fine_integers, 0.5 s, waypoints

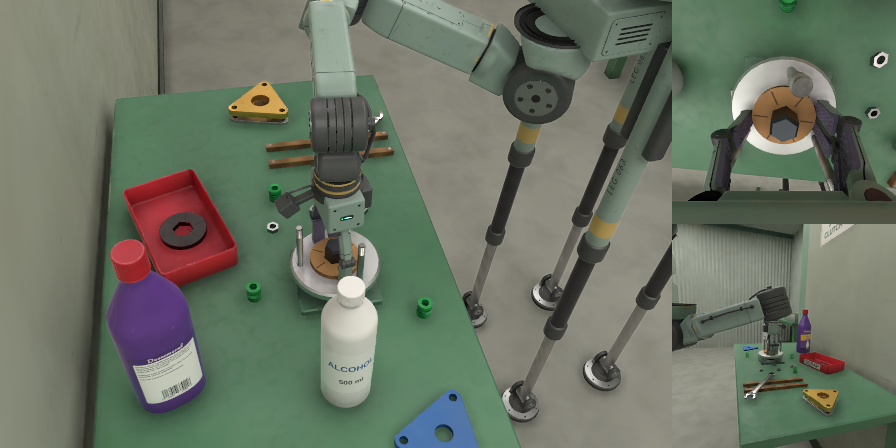R 635 159 63, -1 0 -100, 1 -100 0, 77. Base. Camera 847 765 816, -22 -64 -73, -95 31 2
63483,15883,6266,31412,157,-80,7746,0,0,0

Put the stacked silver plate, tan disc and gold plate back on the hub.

63477,15888,8051,31423,153,-79,11621,-5,-2,-1
